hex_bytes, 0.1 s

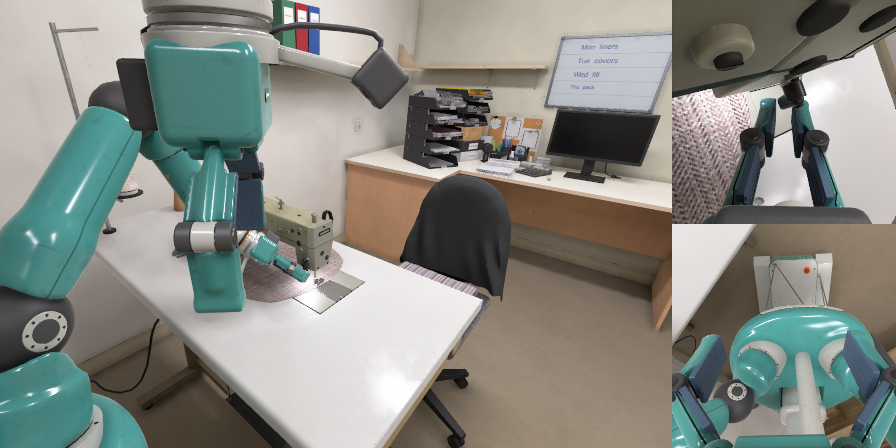R -66 119 205, 0 100 0, 9 0 -100, 96. L -76 438 688, 82 58 -3, 34 -52 -78, 14. Camera 1299, 1 40 92, 100 -2 0

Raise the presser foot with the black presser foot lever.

800800800800800800000825851814800800800FFD
